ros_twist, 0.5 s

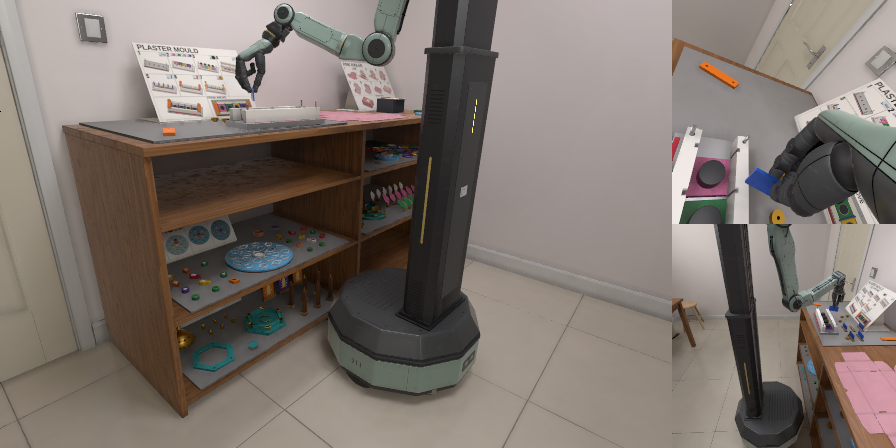R 508 304 1015, 1 1 -100, 57 82 2, 0, tips 19 46 149, 31 64 151, 9 66 149, -14 51 67. Base. Camera -679 1173 1045, 62 -70 -35, -74 -67 2

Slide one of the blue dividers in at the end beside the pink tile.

twist: {linear: {x: -0.083, y: 0.107, z: -0.018}, angular: {x: 0.02, y: -0.01, z: 0.71}}
gripper: {position: 0.000}
thumb: {thumb_x: 0.003, thumb_y: 0.000, thumb_z: 0.001}
index: {index_x: 0.000, index_y: 0.000, index_z: 0.000}
middle: {middle_x: 0.000, middle_y: 0.000, middle_z: 0.000}
ring: {ring_x: 0.000, ring_y: 0.002, ring_z: 0.000}
cmd_vel: {linear: {x: 0.000, y: 0.000}, angular: {z: 0.000}}
